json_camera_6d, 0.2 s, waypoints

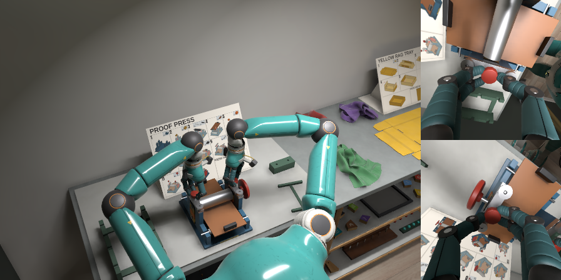R 89 145 1414, 0 78 63, -51 54 -67, 19, tips 0 -17 144, 12 19 146, -12 19 146. L -56 191 1357, 1 78 62, 64 47 -60, 18, tips 0 18 144, 12 -19 146, -12 -17 146. Base. Camera 1177, 0 -78 -63
{"right": {"position": [0.089, 0.145, 1.414], "rotation": [0.859, 0.323, -0.398, -0.513, 0.543, -0.665], "gripper": 0.019, "thumb": [0.000, -0.017, 0.144], "index": [0.012, 0.019, 0.146], "middle": [-0.012, 0.019, 0.146]}, "left": {"position": [-0.056, 0.191, 1.357], "rotation": [0.768, -0.405, 0.496, 0.640, 0.475, -0.604], "gripper": 0.018, "thumb": [0.000, 0.018, 0.144], "index": [0.012, -0.019, 0.146], "middle": [-0.012, -0.017, 0.146]}, "base": [0.000, 0.000, 0.000]}

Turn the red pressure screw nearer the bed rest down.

{"right": {"position": [0.090, 0.145, 1.413], "rotation": [0.857, 0.326, -0.400, -0.516, 0.542, -0.663], "gripper": 0.004, "thumb": [0.000, 0.008, 0.131], "index": [0.012, -0.003, 0.137], "middle": [-0.012, -0.003, 0.137]}, "left": {"position": [-0.054, 0.190, 1.357], "rotation": [0.776, -0.400, 0.488, 0.631, 0.479, -0.610], "gripper": 0.004, "thumb": [0.000, -0.007, 0.132], "index": [0.012, 0.004, 0.136], "middle": [-0.012, 0.003, 0.137]}, "base": [0.000, 0.000, 0.000]}
